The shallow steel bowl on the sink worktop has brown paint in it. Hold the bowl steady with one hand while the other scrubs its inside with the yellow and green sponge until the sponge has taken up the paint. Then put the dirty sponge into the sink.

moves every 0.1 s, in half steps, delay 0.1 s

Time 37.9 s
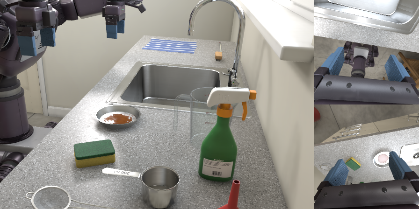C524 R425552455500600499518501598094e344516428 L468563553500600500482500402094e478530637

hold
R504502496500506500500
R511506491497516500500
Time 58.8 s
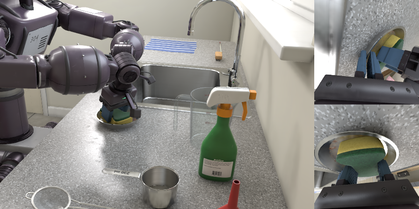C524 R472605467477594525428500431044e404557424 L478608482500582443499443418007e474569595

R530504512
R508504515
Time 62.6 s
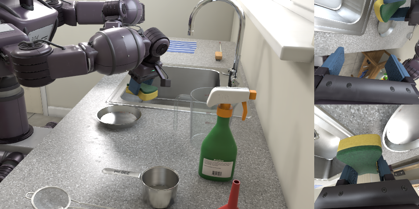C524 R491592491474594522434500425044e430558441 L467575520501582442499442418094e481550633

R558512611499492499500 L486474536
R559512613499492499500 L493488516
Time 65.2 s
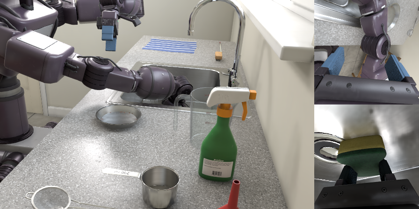C524 R521648545472594520443500418056e455585505 L463568531500582443500443418094e480547641

hold
hold
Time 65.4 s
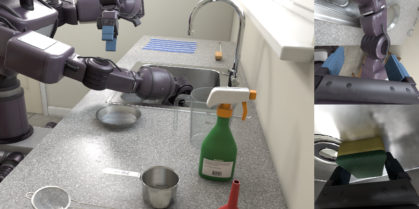C524 R521649545472594520443500418077e455585505 L463568531500582443500443418094e480547641

hold
hold
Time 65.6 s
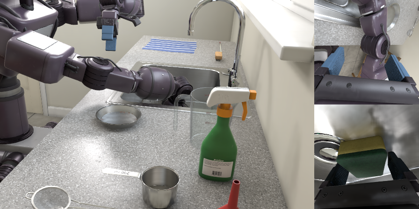C524 R521649545472594520443500418090e455585505 L463568531500582443500443418094e480546641

R500500500
R500488500
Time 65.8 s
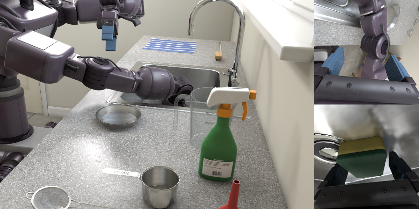C524 R521649545472594520443500418094e455585505 L463568531500582443500443418094e480546641

R501472499
R501446499
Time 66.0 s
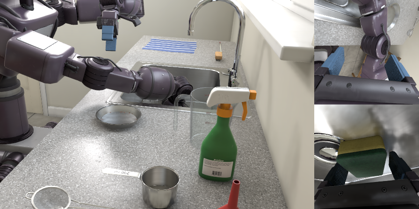C524 R521648545472594520443500418094e455584504 L463568531500582443500443418094e480546641

R500424500
R500402500
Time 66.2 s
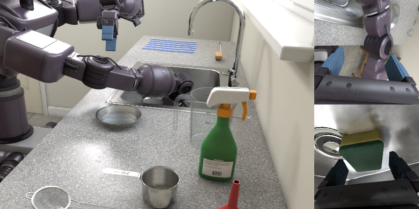C524 R521643545472594520443500418094e456582502 L463568531500582443500443418094e480546641

R499390501
R492382506
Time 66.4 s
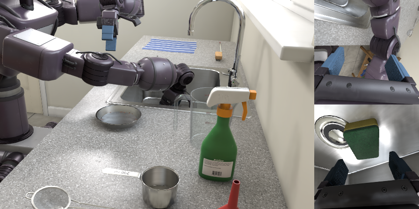C524 R521633545472594520443500418094e457577497 L463568531500582443500443418094e480546641

R482384511
R468388517
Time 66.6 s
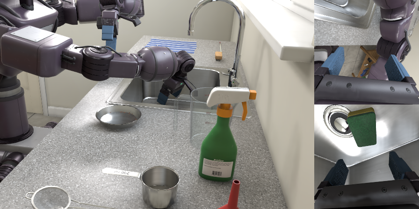C524 R520620546473594519443500418094e457571494 L463568531500582443500443418094e480546641

R457390523
R450398524500500503500
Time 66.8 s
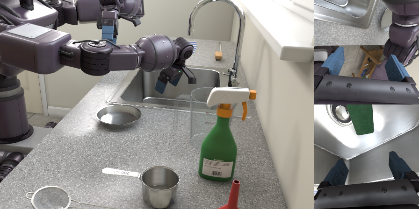C524 R517608547473594519443500418094e457566490 L463568531500582443500443418094e480546641

R450404524
R460424520
